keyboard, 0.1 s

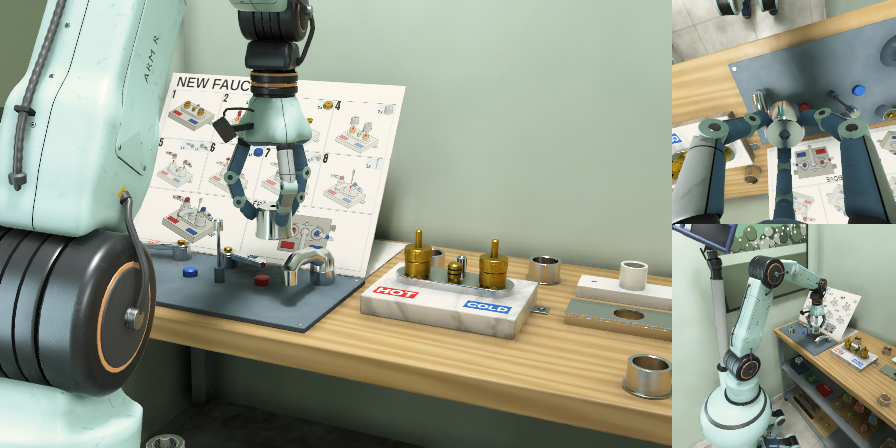R -76 269 1047, 0 100 -1, -38 0 92, 42, tips 0 -28 146, 25 15 146, -25 15 146. Base. Camera 387, 0 26 96, 100 -1 0

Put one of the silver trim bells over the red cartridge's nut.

> d27 r11 w2 x14
